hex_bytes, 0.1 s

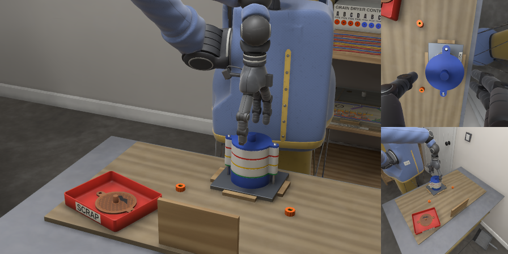R 160 686 1529, 0 100 -1, 42 1 91, 122, tips 0 -73 176, 15 71 178, -15 71 178. Base. Camera 874, 0 41 91, 100 1 0

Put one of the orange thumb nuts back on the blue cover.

8607C57BA80180D7955C28008188008007E48008007E4800800800800
